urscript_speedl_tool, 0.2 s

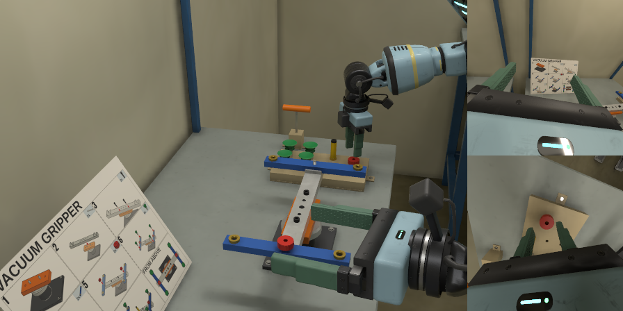R 297 743 1363, 0 100 0, 23 0 -97, 44. L 60 388 506, -89 8 45, 46 9 88, 110. Base. Camera 825, -2 48 88, 100 5 0

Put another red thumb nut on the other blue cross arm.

speedl(in_tool([0.002, 0.013, 0.085, 0.00, -0.02, 0.02]), a=5) # right
rq_move(154) # right
speedl(in_tool([0.000, 0.000, 0.000, 0.00, 0.00, 0.00]), a=5) # left
rq_move(0) # left
set_base([0.000, 0.000, 0.00])
